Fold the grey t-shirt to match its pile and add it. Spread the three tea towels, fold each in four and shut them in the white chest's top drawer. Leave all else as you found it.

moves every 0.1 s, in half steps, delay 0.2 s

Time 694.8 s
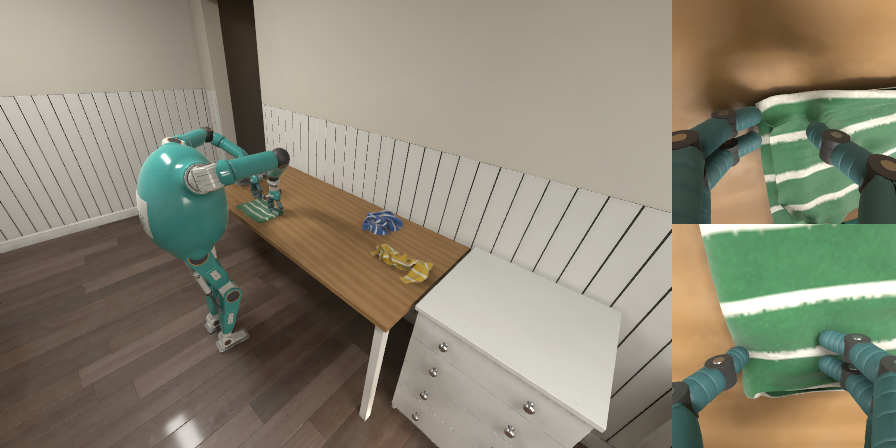C532 R417717623500600501428500570057t500463645i512536647m488536647e440613567 L381714663516597482563475426036t500527645i512474646m488474647e306622684

R500454502i500499500m500499500 L488464514500498502500
R500444500 L484456515
R501442496e502460486 L482452517505498505500
R502446488e503460481 L479454518510496511500
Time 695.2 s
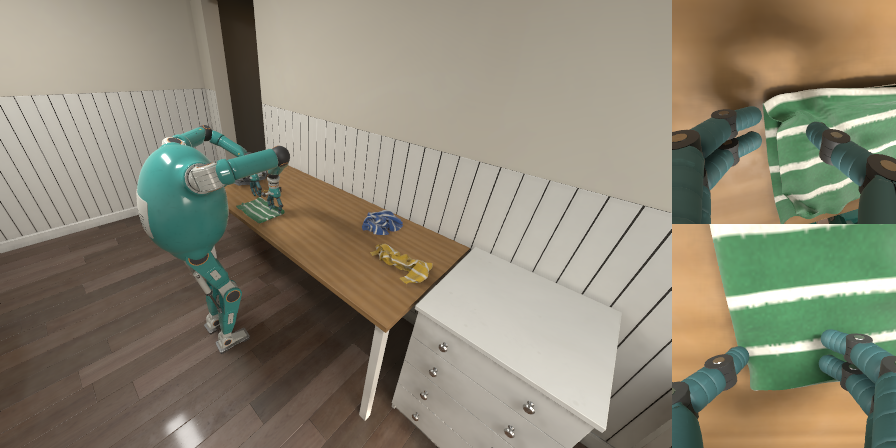C532 R417709623501600500428500570057t500463645i512537647m488537647e441608565 L379708666516597482564476427036t500527645i512474646m488474647e302618684

R507448479e510460472 L476458514512494514500
R509450466e514462463 L474458512512492514500
R513452455e517462453 L471460511514492514500
R514454451e516462449 L471462511514494514500
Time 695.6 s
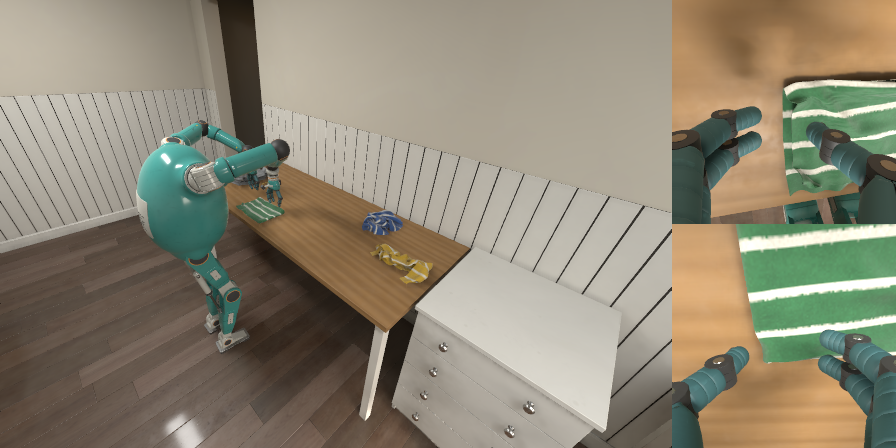C532 R418698620501600500428500570057t500463645i512536647m488536647e443599559 L374698670509599490568486428036t500527645i512474646m488474647e300611684

R513468457 L477474506510496511500
R509482470 L485484505505496507500
R504490487 L492492503503498504500
hold
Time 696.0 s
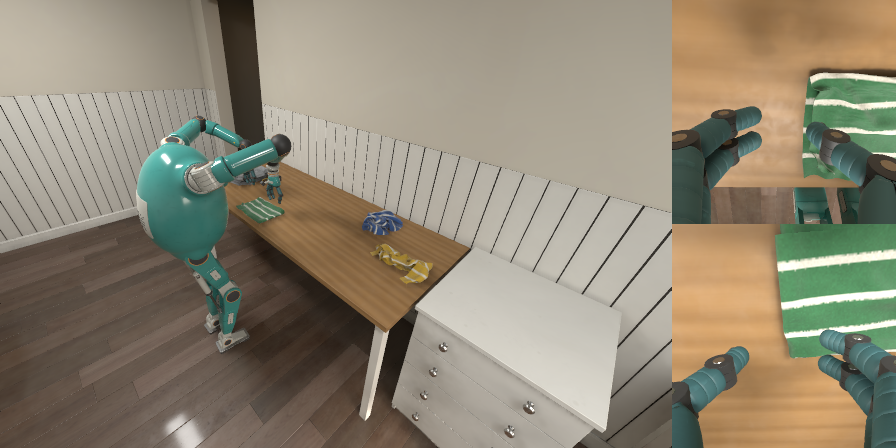C532 R421690611501600500428500570057t500463645i512536647m488536647e445593551 L369692672502600498571498430036t500527645i512474646m488474647e298606683

hold
L500500500
hold
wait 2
B500499500
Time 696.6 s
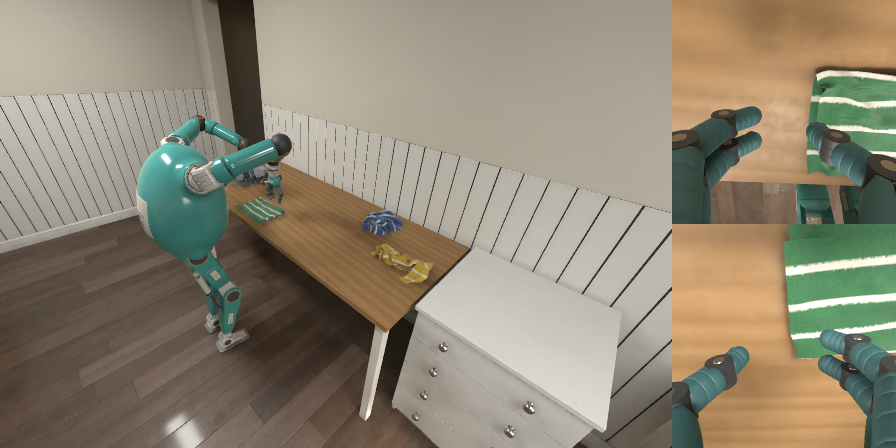C532 R421688609501600500428500570057t500463645i512536647m488536647e446592549 L368690672500600500572500430036t500527645i512474646m488474647e298606683

B500497500
B499495500
R502500498 B499494500
B498493500
B498491500
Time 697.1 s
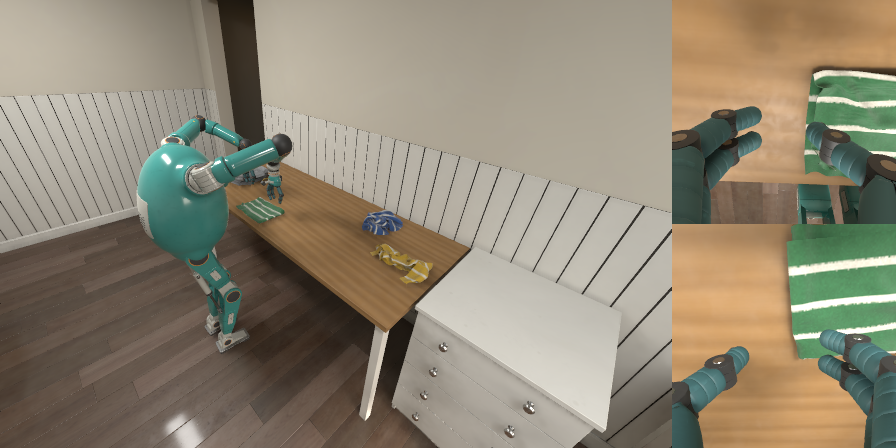C532 R422688608501600500428500570057t500463645i512536647m488536647e447592547 L369691671500600500572500430036t500527645i512474646m488474647e299606682

B498490501
B498489501
B498487500
B498485500
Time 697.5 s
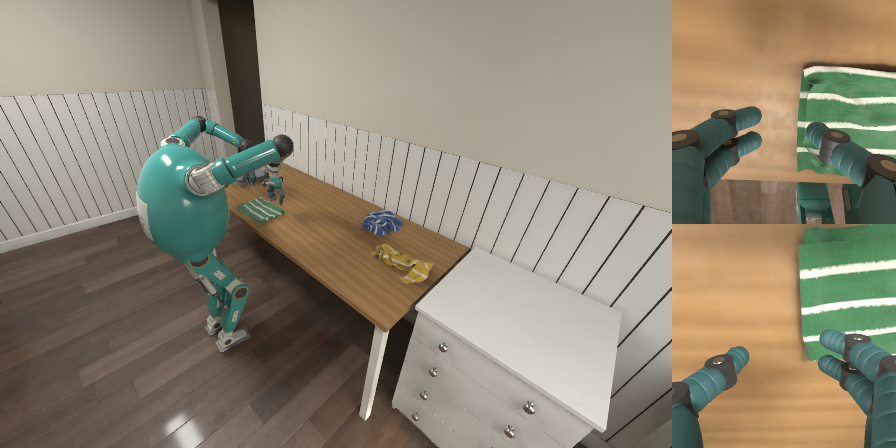C532 R424688605501600500428500570057t500463645i512536647m488536647e449592545 L370690668500600500572500431036t500527645i512474646m488474647e301606679

B497484500
B497483501
B497482501
B496481501
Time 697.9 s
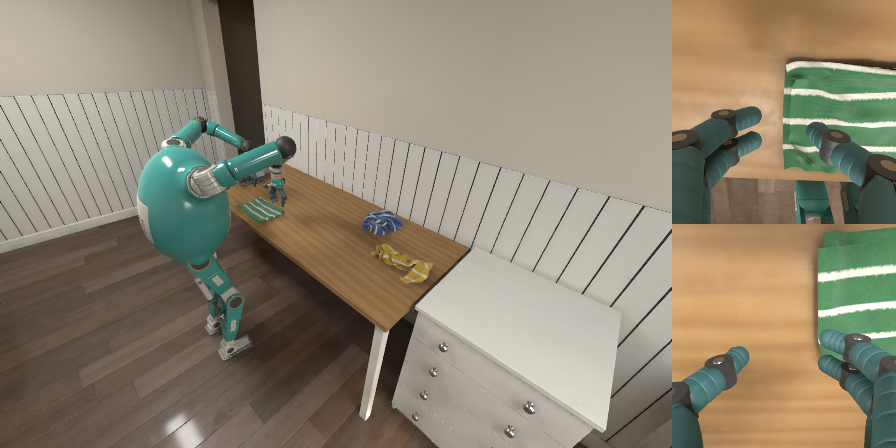C532 R428688599501600500428500569057t500463645i512536647m488536647e453592538 L374691661500600500572500431036t500527645i512474646m488474647e305606672

B496479500
B496478500
B496477501
B496475501
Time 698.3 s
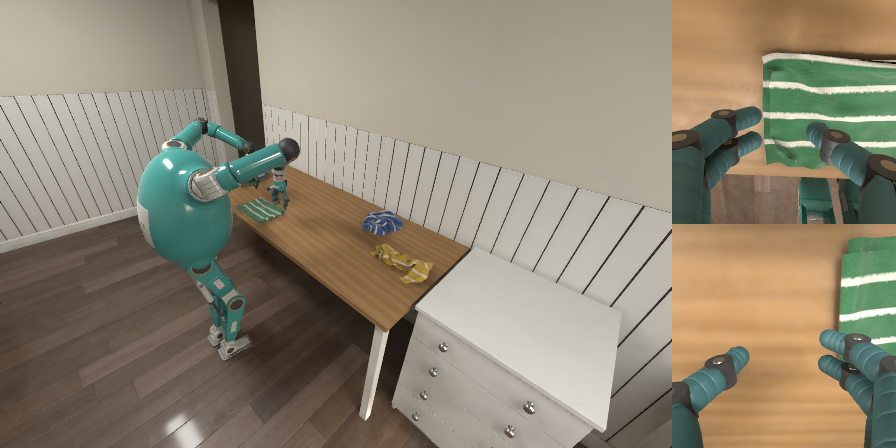C532 R433688591501600500428500569057t500463645i512536647m488536647e458592530 L379690654500600500572500431036t500527645i512474646m488474647e310606664

B495474501
B495473501
B495472501
B495471501
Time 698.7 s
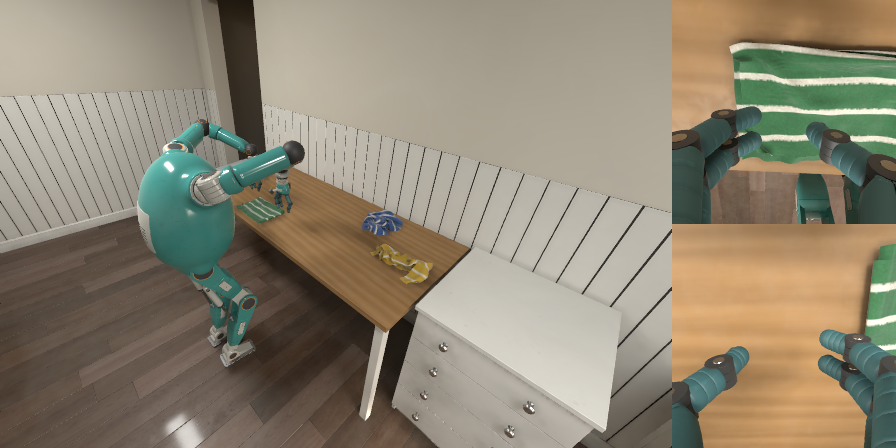C532 R438688583501600500428500569057t500463645i512536647m488536647e463592524 L384691646500600500572500431036t500527645i512474646m488474647e314606657

B495470501
B494469500
B494468500
B494467501
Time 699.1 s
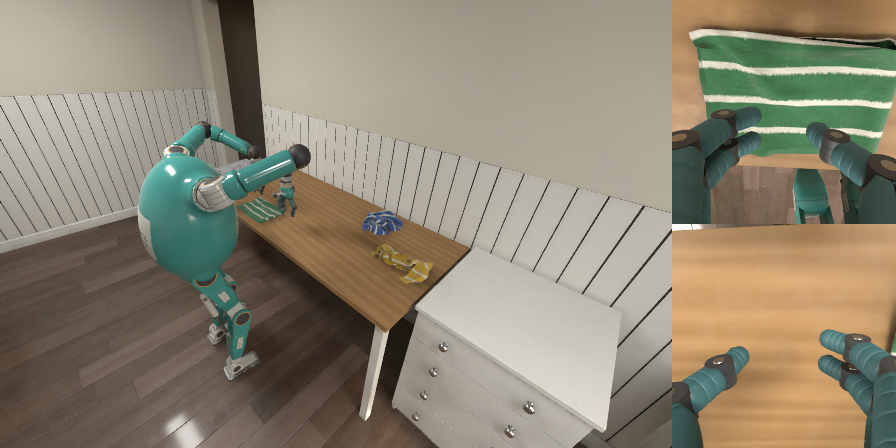C532 R446688571501600500428500569057t500463645i512536647m488536647e471592510 L392691633500600500572500431036t500527645i512474646m488474647e322606644

B494466502
B494465501
B494464501
B494464501
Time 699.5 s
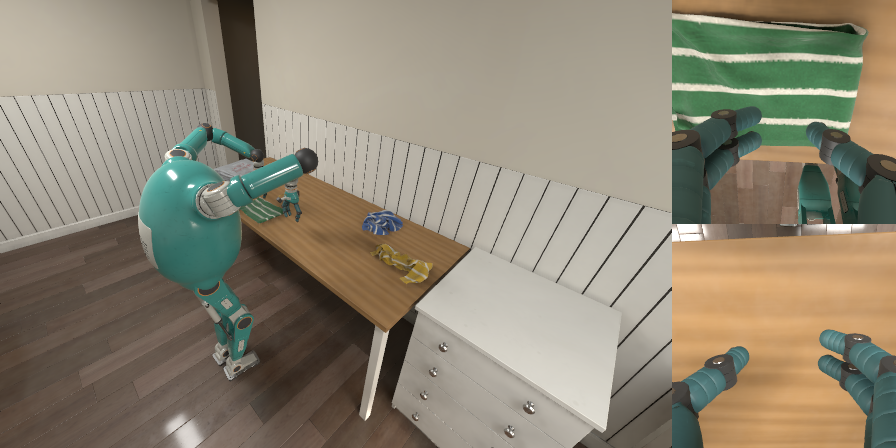C532 R453688560501600500427500569057t500463645i512536647m488536647e478592501 L399691622500600500573500431036t500527645i512474646m488474647e328606634

B493464501
B493463501
B493462501
B493461501
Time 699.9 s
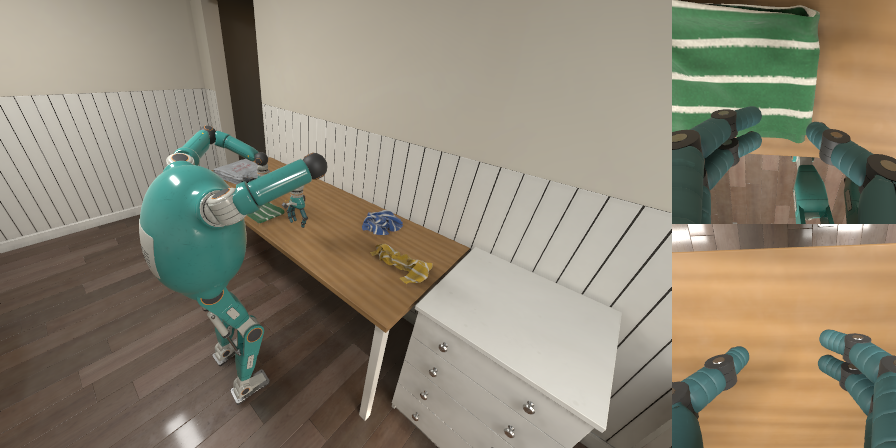C532 R463688545501600500427501569057t500463645i512536647m488536647e489592485 L408691607500600500573500432036t500527645i512474646m488474647e339606617

B493461501
B493460501
B493460501
B493459501
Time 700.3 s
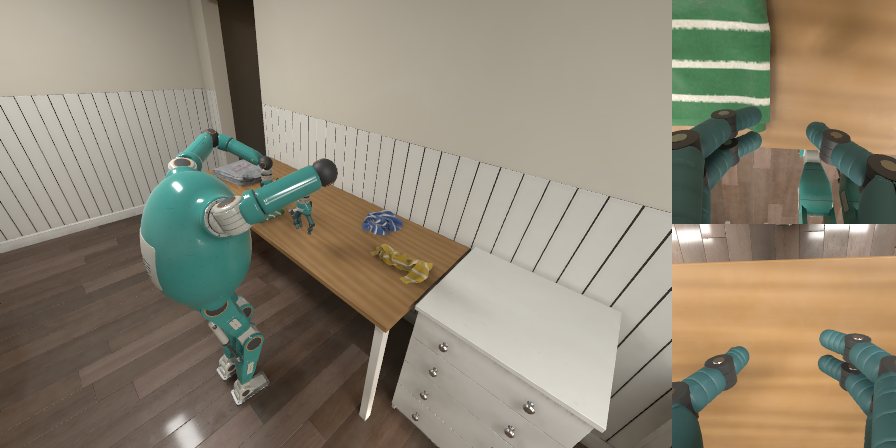C532 R471688533501600500427500568057t500463645i512536647m488536647e496592474 L417691595500600500573500432036t500527645i512474646m488474647e346606606

B493459501
B493459501
B492459502
B492459502
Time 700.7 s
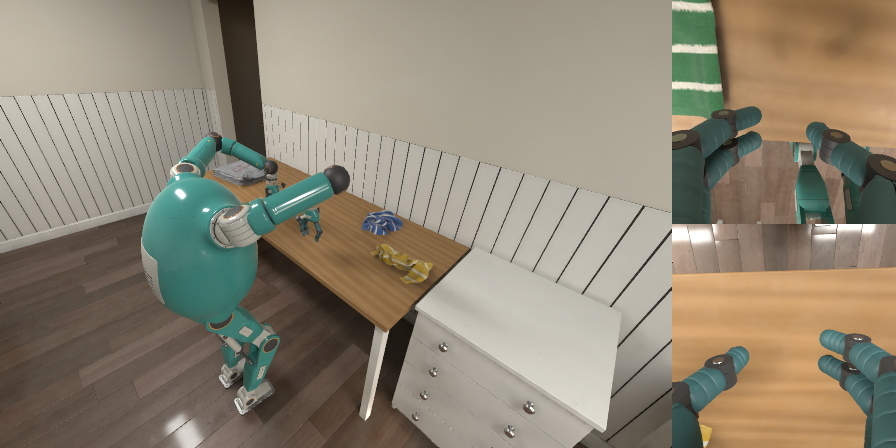C532 R483688516501600500427500568057t500463645i512536647m488536647e509592456 L428691578500600500573500432036t500527645i512474646m488474647e358606588

B493459501
B493459501
B493459501
B492459501
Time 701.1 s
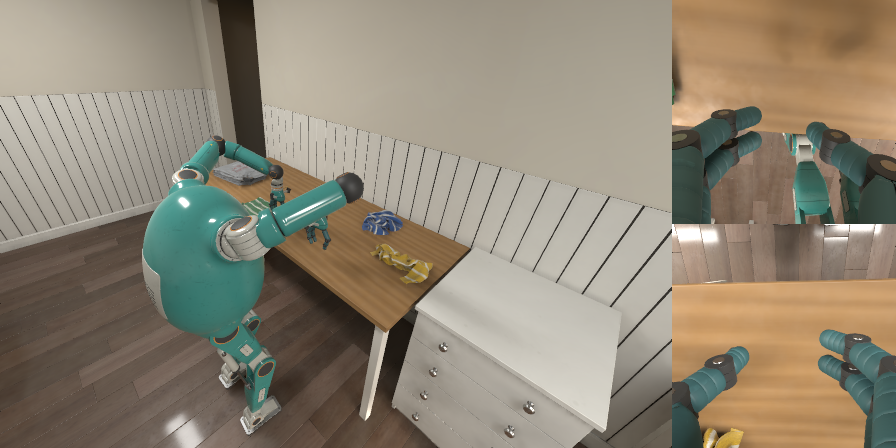C532 R491688503501600500427500568057t500463645i512536647m488536647e516592445 L436690565500600500574500432036t500527645i512474646m488474647e365606576

B492459501
B493459501
B493459501
B493460501
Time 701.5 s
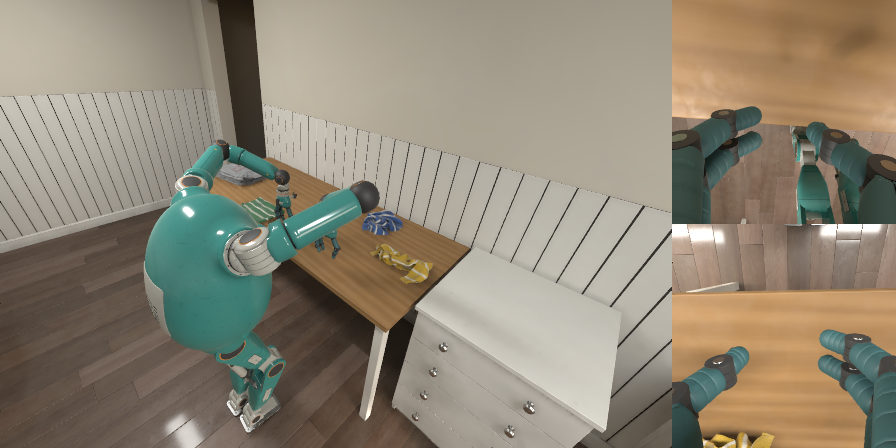C532 R502688487501600500426500568057t500463645i512536647m488536647e529592427 L447690548500600500574500433036t500527645i512474646m488474647e377606557

B493460501
B493460502
B493461502
B493461501
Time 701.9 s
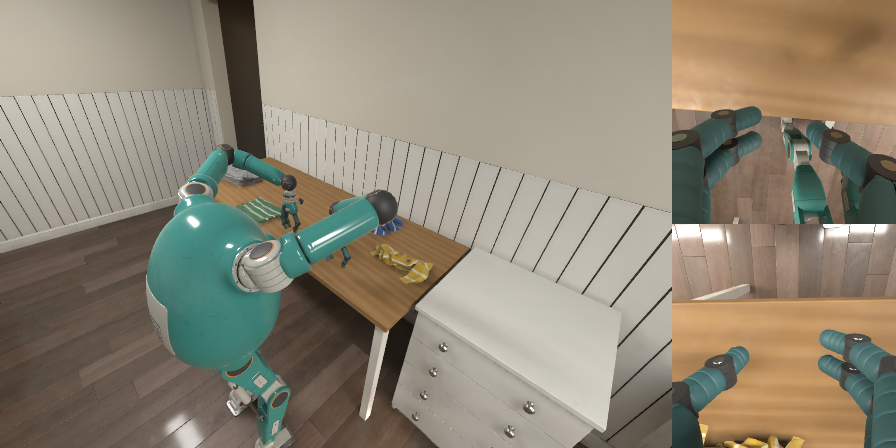C532 R511688474501600500426500567057t500463645i512536647m488536647e537592416 L455691535500600500574500433036t500527645i512474646m488474647e385606546

B493461501
B493462501
B493463501
B493464501
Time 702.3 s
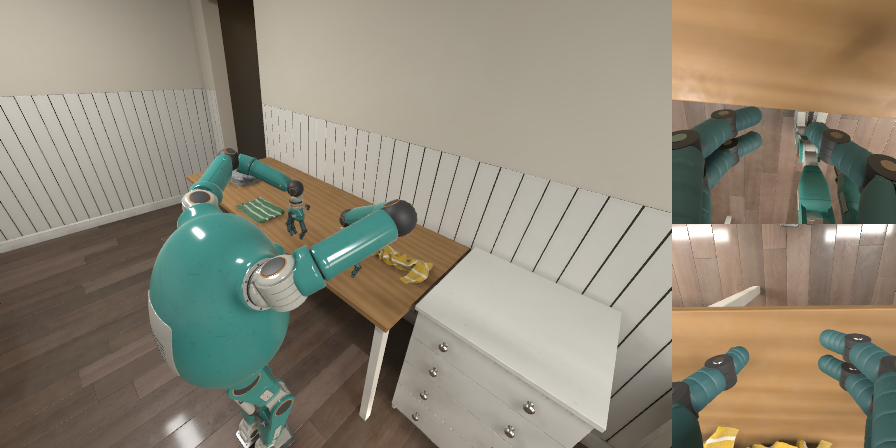C532 R522688459501600500426500567057t500463645i512536647m488536647e549592399 L466691520500600500574500433036t500527645i512474646m488474647e396606528

B494464501
B494465501
B494466501
B494467501
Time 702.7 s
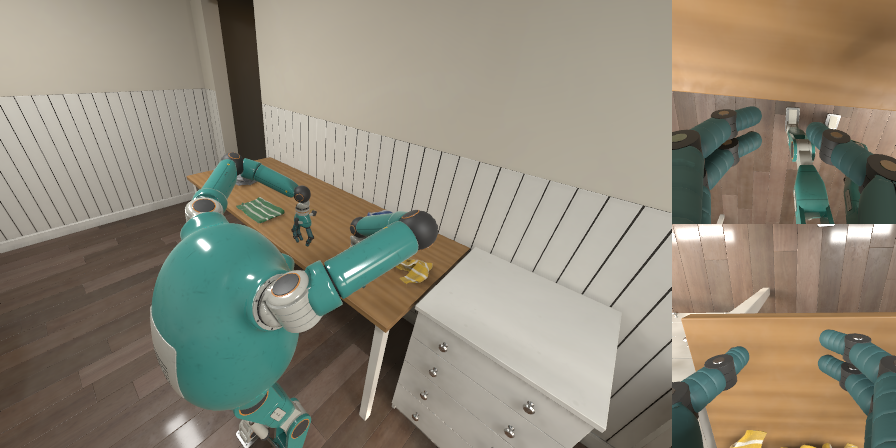C532 R531688446501600500426500567057t500463645i512536647m488536647e558592386 L475691507500600500575500433036t500527645i512474646m488474647e405606515

B494467501
B494468501
B495470501
B495471501
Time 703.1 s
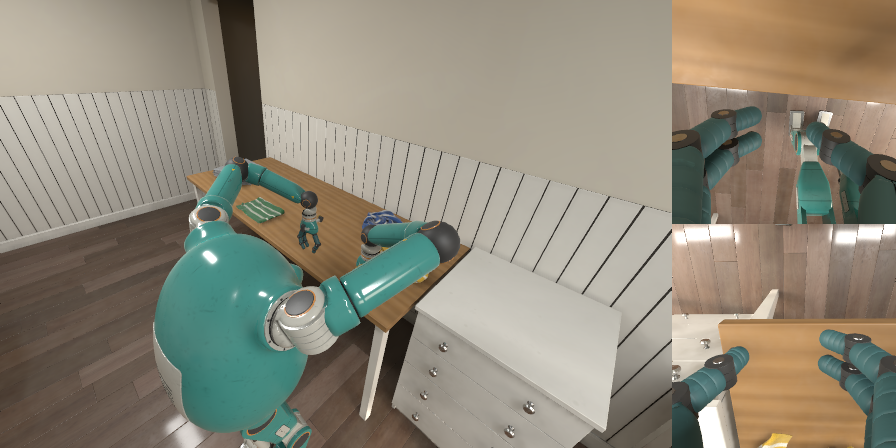C532 R539688434501600500425500567057t500463645i512536647m488536647e566592375 L483691495500600500575500434036t500527645i512474646m488474647e413606503

B495472501
B495473500
B495473500
B495475501
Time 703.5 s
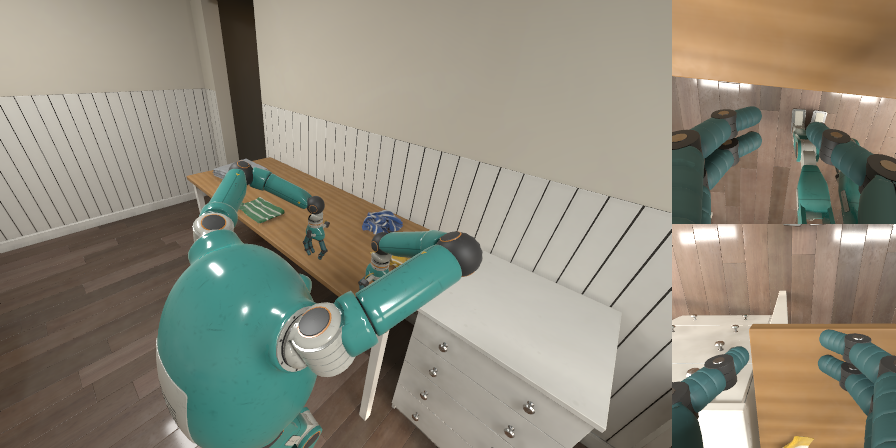C532 R545688426501600500425500566057t500463645i512536647m488536647e572592367 L489691486500600500575500434036t500527645i512474646m488474647e418606495

B496476501
B496477501
B496479501
B496480501
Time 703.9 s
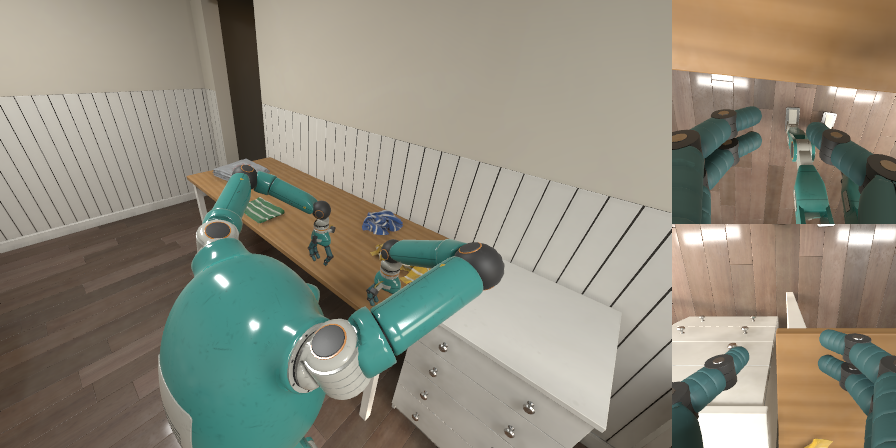C532 R552688417501600500425500566057t500463645i512536647m488536647e578592358 L495690477500600500575500434036t500527645i512474646m488474647e424606486

B497481500
B497482500
B497484500
B497485501
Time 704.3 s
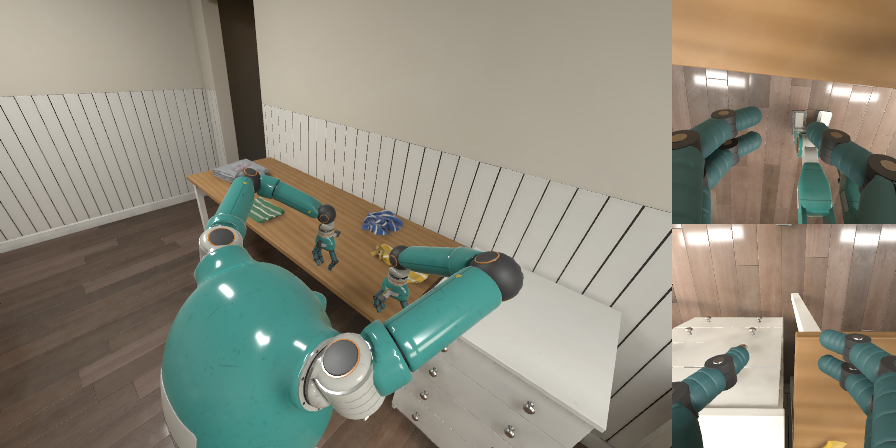C532 R557688410501600500425500566057t500463645i512536647m488536647e584592351 L500690470500600500575500434036t500527645i512474646m488474647e429606478

B498487501
B498488500
B498490500
B498491500
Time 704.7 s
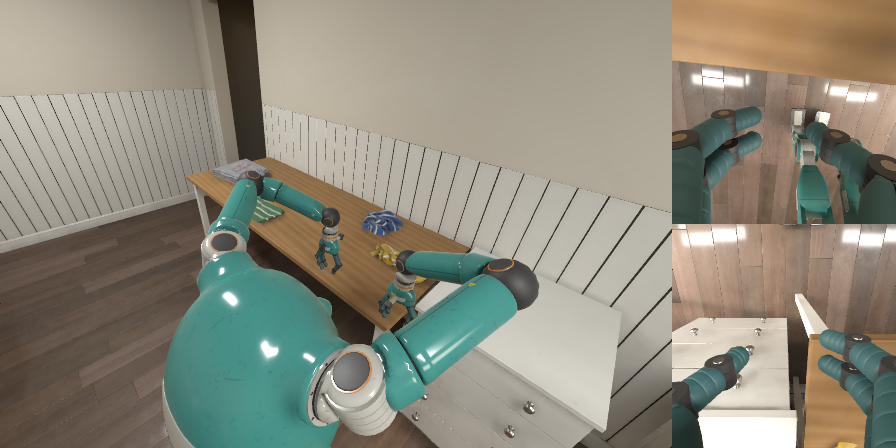C532 R561688404501600500425500566057t500463645i512536647m488536647e588592345 L504690464500600500575500434036t500527645i512474646m488474647e434606472

B499492500
B499493500
B499495500
B499497500
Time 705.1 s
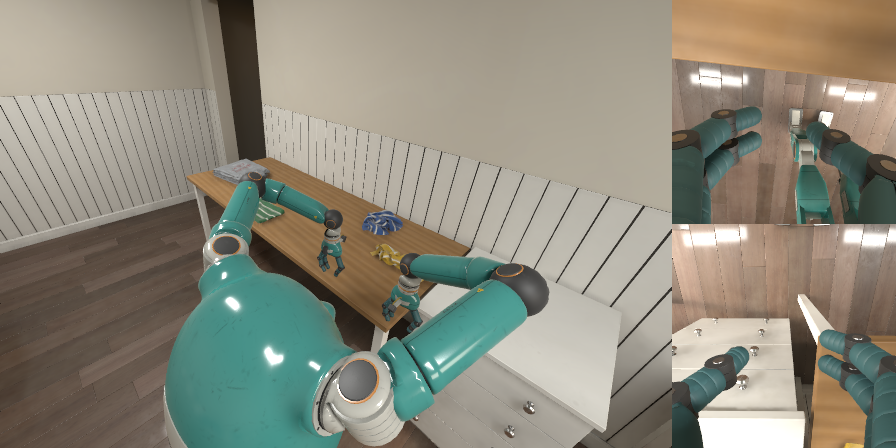C532 R563688401501600500425500566057t500463645i512536647m488536647e590592342 L506690461500600500575500434036t500527645i512474646m488474647e436606469

hold
hold
hold
hold
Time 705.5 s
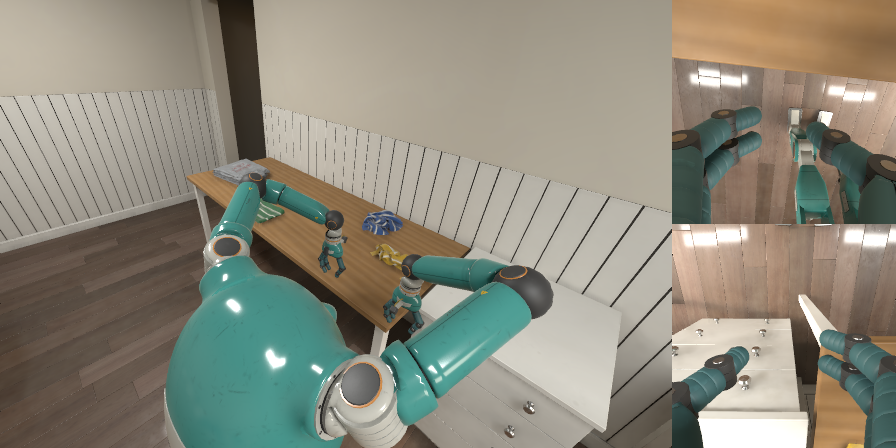C532 R563688400501600500425500566057t500463645i512536647m488536647e591592341 L506690460500600500575500434036t500527645i512474646m488474647e436606468

hold
hold
E488497
E462491
E428483
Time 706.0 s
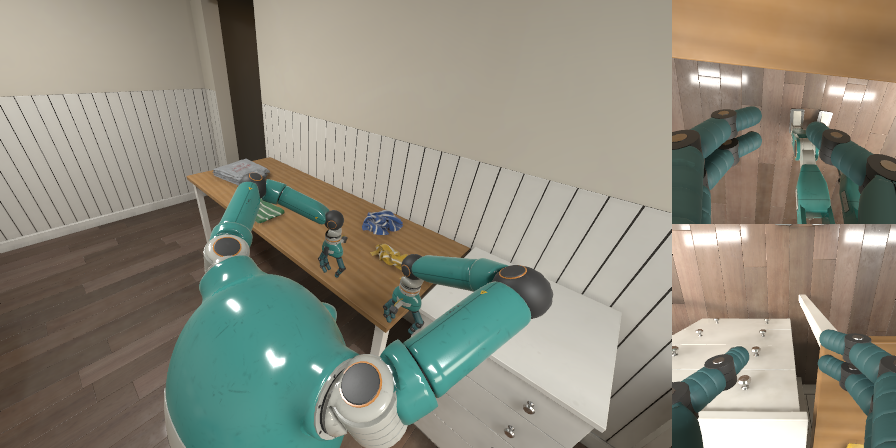C532 R563688400501600500425500566057t500463645i512536647m488536647e591592341 L506691461500600500575500434036t500527645i512474646m488474647e436606468

E395476
E373470
E363468
E368469
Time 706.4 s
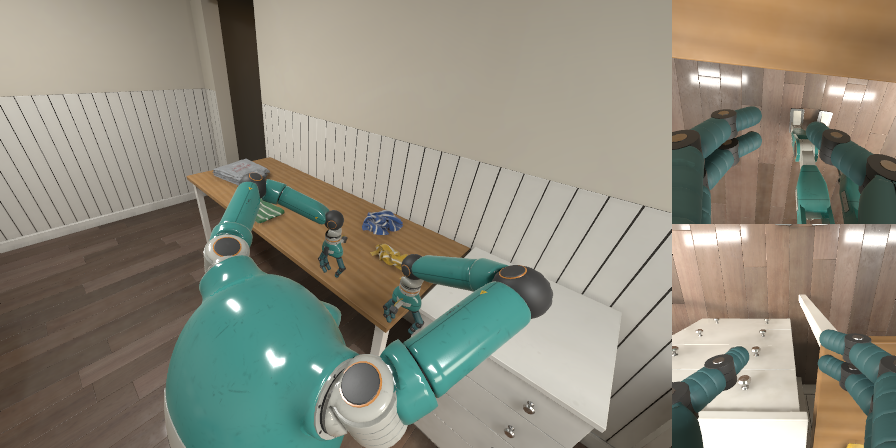C532 R563688400501600500425500566057t500463645i512536647m488536647e591592341 L506691461500600500575500434036t500527645i512474646m488474647e436606468

E387474
E419481
hold
hold
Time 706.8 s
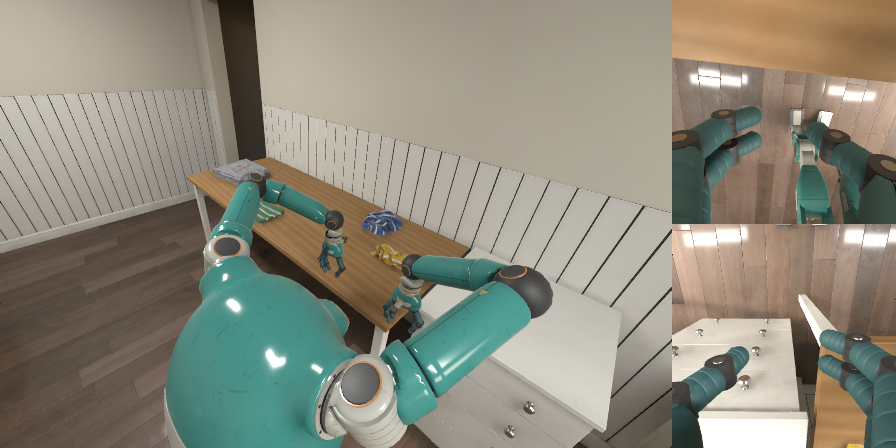C532 R563688400501600500425500566057t500463645i512536647m488536647e591592341 L506691461500600500575500434036t500527645i512474646m488474647e436606468

hold
hold
hold
hold
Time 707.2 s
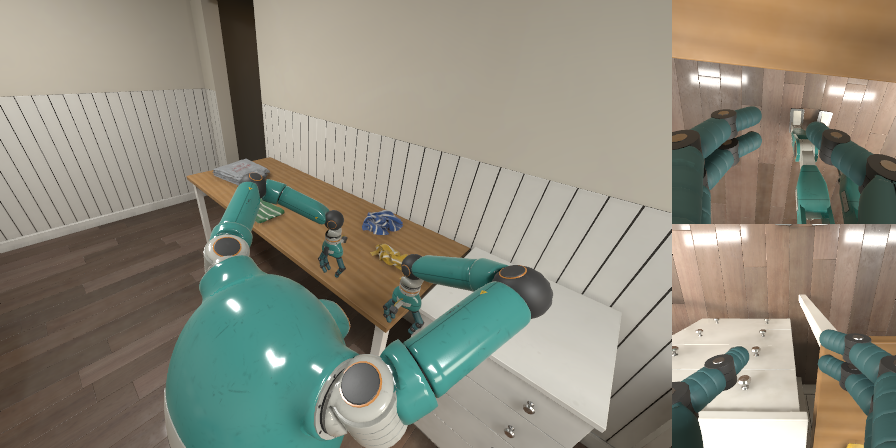C532 R563688400501600500425500566057t500463645i512536647m488536647e591592341 L506691461500600500575500434036t500527645i512474646m488474647e436606468

hold
R509512496506500494500
R518524491513502489500t500499500i500501500m500501500
R529536488517504484500
R534542486521504482500m500502500
R538548488523502478500t500499500i500501500
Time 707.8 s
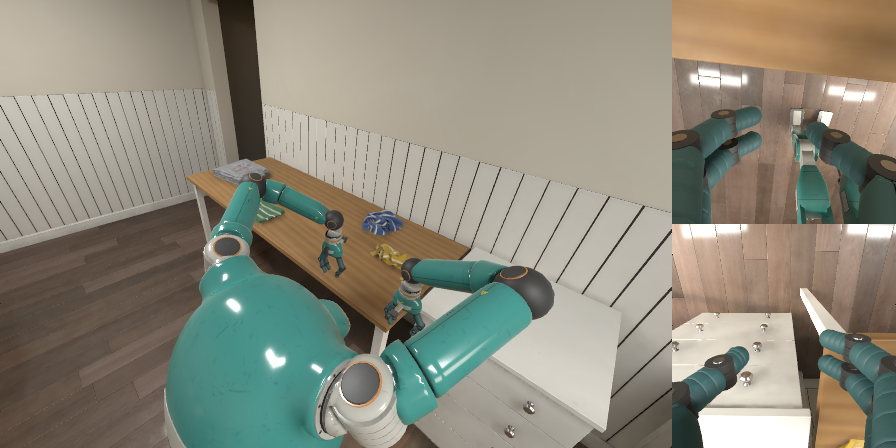C532 R566692400506600506425501567057t500462645i512537647m488536647e592593339 L506691461500600500575500434036t500527645i512474646m488474647e436606468

R541552490527502476500t500498500i500502500m500502500
R544552494527502476500
R545552497527504476500
R546552499527504474500
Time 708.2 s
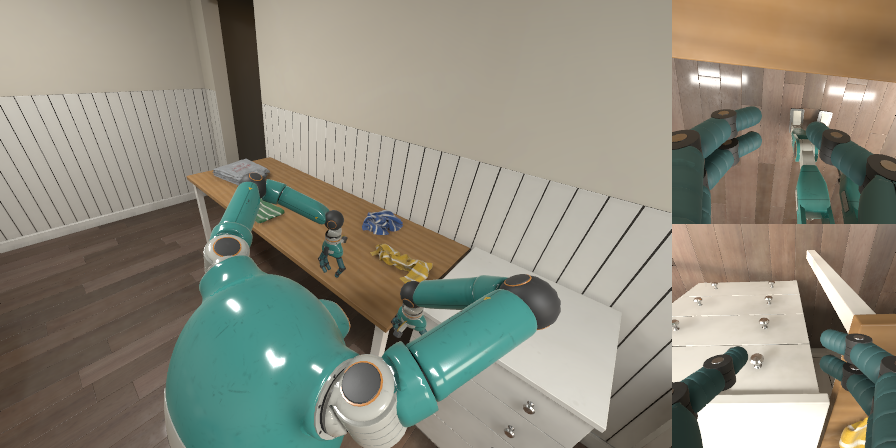C532 R574701398520596521427501568059t500461645i512538647m488538647e594596338 L506691461500600500575500434036t500527645i512474646m488474647e436606468

R545552501527502474500
R546550504527500474500
R548550507527498474500
R550552513527498474500
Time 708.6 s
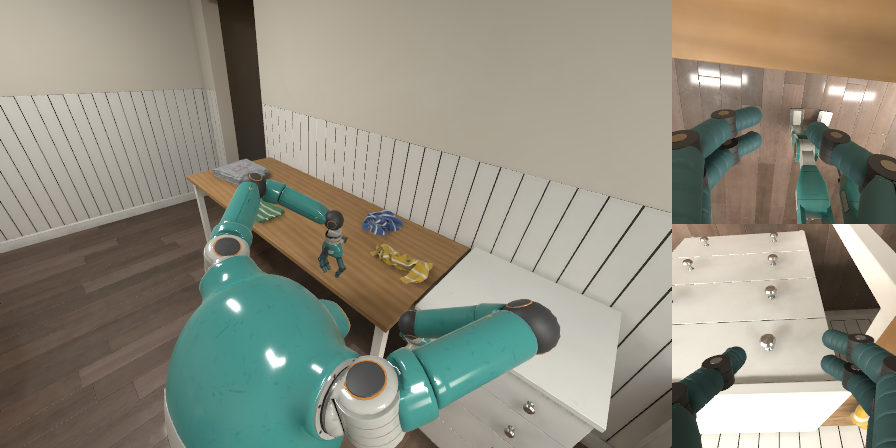C532 R585714398539583540429500570061t500460645i512539647m488538647e599615334 L506691461500600500575500434036t500527645i512474646m488474647e436606468

R549552515526500473500e498580499
R550552517526500473500e492580502
R551550520525500475500e488582501
R547546518524498476500e487576500
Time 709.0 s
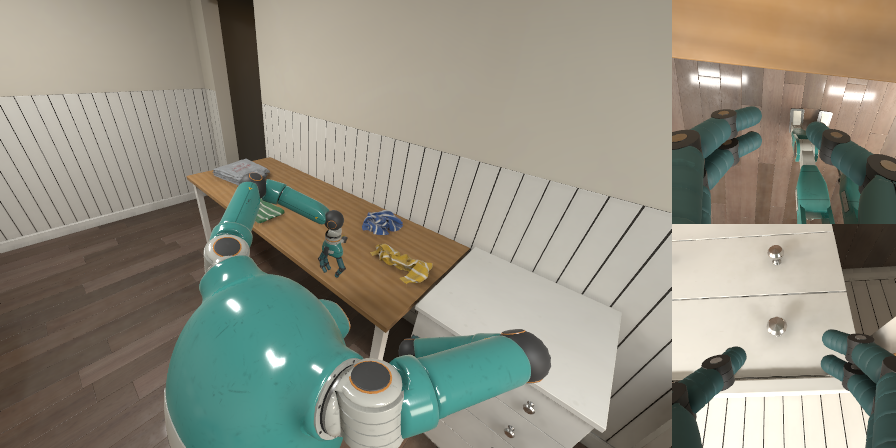C532 R596725401553565554429500570061t500460645i512539647m488538647e599632333 L506690460500600500575500434036t500527645i512474646m488474647e436606468

R542540520522498480500
R534530518516500483500
R525520513511500488500
R512512507
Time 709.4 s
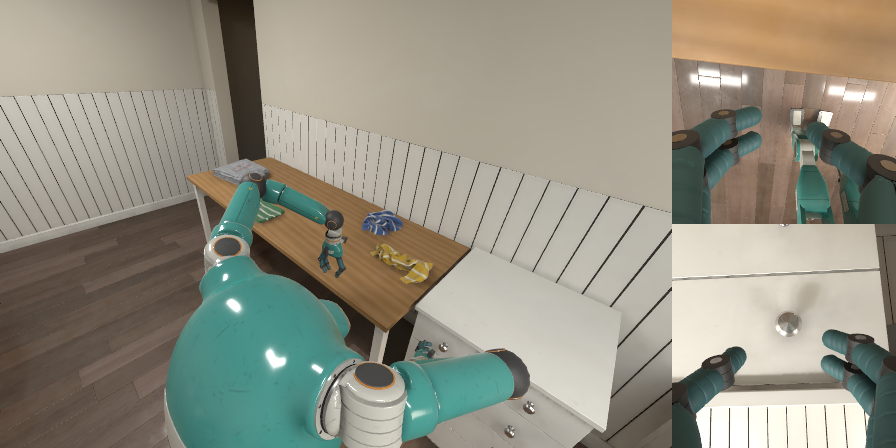C532 R604733405561548563428500570061t500460645i512539647m488538647e597644333 L506691460500600500575500434036t500527645i512474646m488474647e436606468

hold
hold
hold
hold
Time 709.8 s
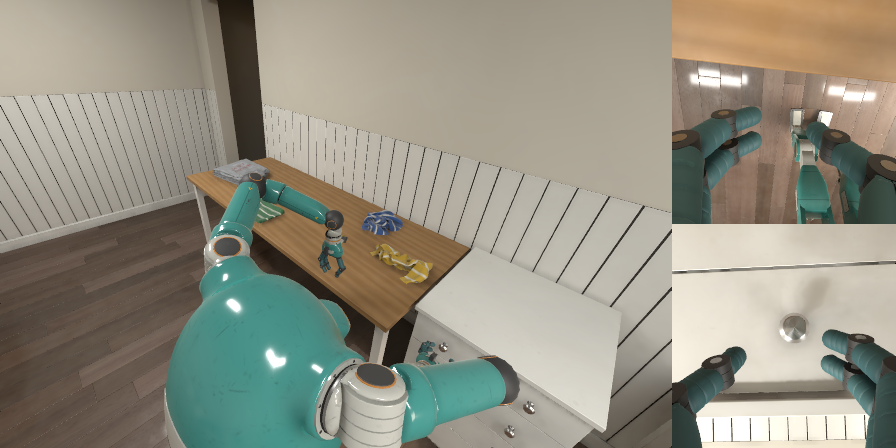C532 R608736406564541565428500570061t500460645i512539647m488538647e595649334 L506690460500600500575500434036t500527645i512474646m488474647e436606468

hold
R501498503
R501496503
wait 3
R508506511
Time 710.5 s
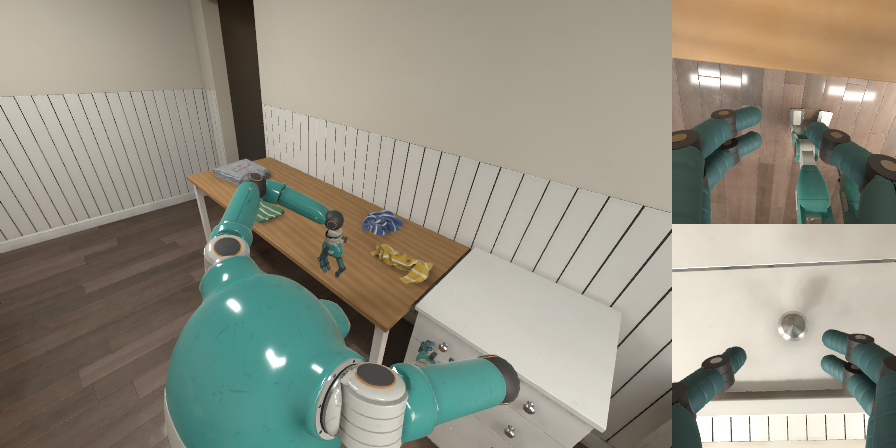C532 R608735407563541565428500570061t500460645i512539647m488538647e595649334 L506691461500600500575500434036t500527645i512474646m488474647e436606468

R517512523501500498500
R519516528
R518514525
R512508515
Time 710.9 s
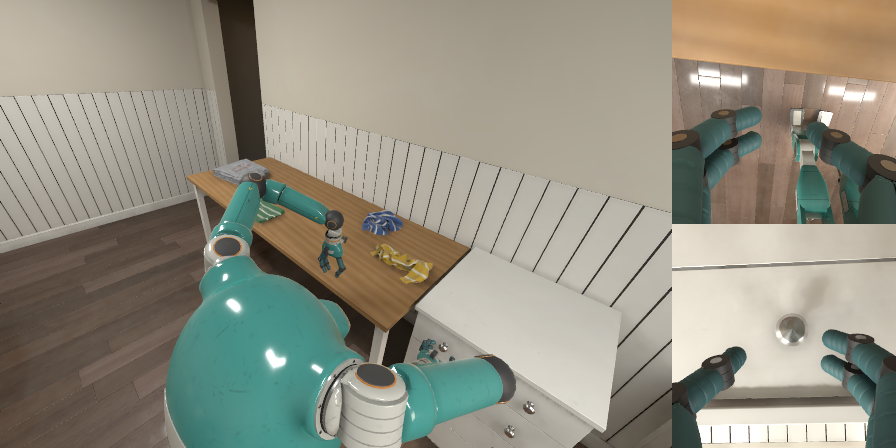C532 R610737410564540566428500570061t500460645i512539647m488538647e594650335 L506691460500600500575500434036t500527645i512474646m488474647e436606468

R504504505
hold
hold
hold
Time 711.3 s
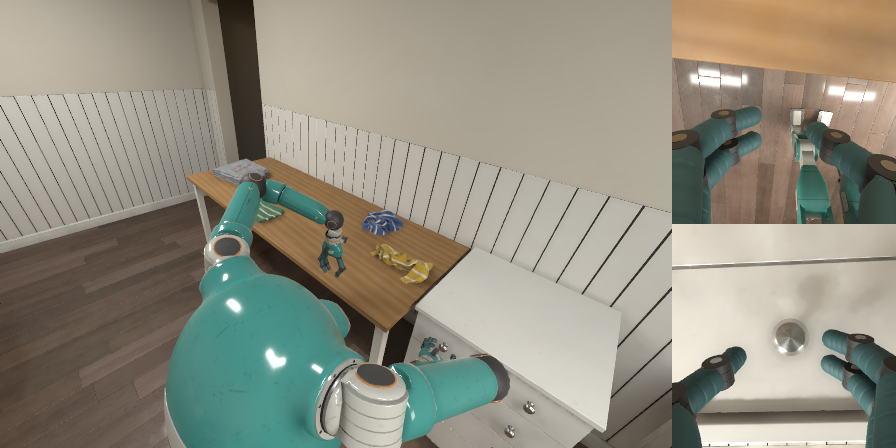C532 R612739413564540566428500570061t500460645i512539647m488538647e592652336 L506691460500600500575500434036t500527645i512474646m488474647e436606468

R504500502
R504502505e496498507
R505504507e495500509
R507504508e494502506
R508506506e496504503
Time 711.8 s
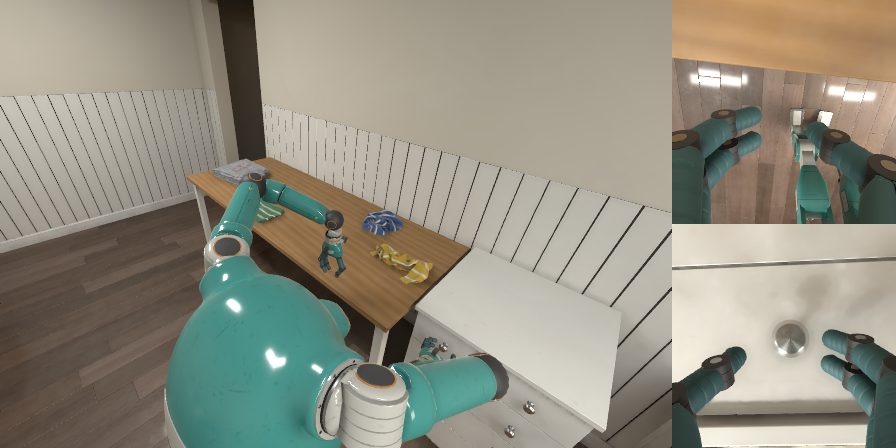C532 R613739414564540566428500570061t500460645i512539647m488538647e592652338 L506690461500600500575500434036t500527645i512474646m488474647e436606468

R508504506e496502503
R508506506
R507504508
R507504508
